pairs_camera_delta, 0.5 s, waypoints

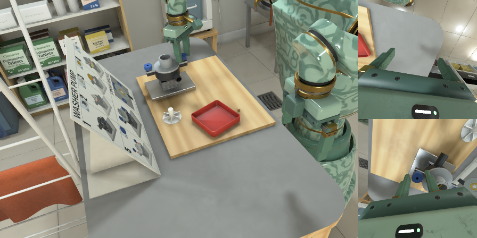R 14 -214 1054, 12 74 66, -55 60 -58, 38. L 262 35 661, 11 74 66, 31 60 -74, 110. Base. Camera 658, -11 -75 -66

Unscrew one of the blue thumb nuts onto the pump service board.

R: position x=+0 y=+1 z=+0 rotation rx=+7.4 ry=+45.8 rz=+40.8 | L: position x=+0 y=+0 z=+0 | base forward=+0 left=+0 turn_left=+0.0
